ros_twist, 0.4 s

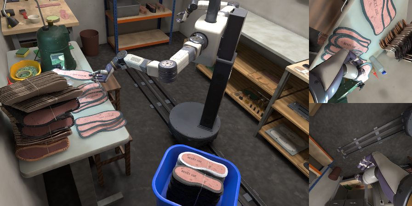R 458 -562 884, 92 -24 -30, -30 7 -95, 21, tips 15 29 124, 21 65 126, 5 65 126, -12 65 121, -28 68 109. L 537 656 908, 70 70 12, 3 -20 98, 0, tips 13 -38 124, 22 -54 125, 4 -51 124, -12 -48 122, -27 -50 109. Base. Camera -236 1547 1706, 29 -70 -65, -90 -43 6

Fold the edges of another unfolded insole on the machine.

right_twist: {linear: {x: 0.000, y: 0.000, z: 0.000}, angular: {x: 0.00, y: 0.00, z: 0.00}}
right_gripper: {position: 0.021}
right_thumb: {thumb_x: 0.000, thumb_y: 0.000, thumb_z: 0.000}
right_index: {index_x: 0.000, index_y: 0.000, index_z: 0.000}
right_middle: {middle_x: 0.000, middle_y: 0.000, middle_z: 0.000}
right_ring: {ring_x: 0.000, ring_y: 0.000, ring_z: 0.000}
right_little: {little_x: 0.000, little_y: 0.000, little_z: 0.000}
left_twist: {linear: {x: -0.022, y: 0.090, z: -0.001}, angular: {x: 0.00, y: 0.00, z: -0.49}}
left_gripper: {position: 0.000}
left_thumb: {thumb_x: 0.004, thumb_y: -0.001, thumb_z: 0.002}
left_index: {index_x: 0.000, index_y: 0.000, index_z: 0.000}
left_middle: {middle_x: 0.000, middle_y: 0.000, middle_z: 0.000}
left_ring: {ring_x: 0.000, ring_y: 0.000, ring_z: 0.000}
left_little: {little_x: 0.000, little_y: 0.000, little_z: 0.000}
cmd_vel: {linear: {x: 0.000, y: 0.000}, angular: {z: 0.000}}
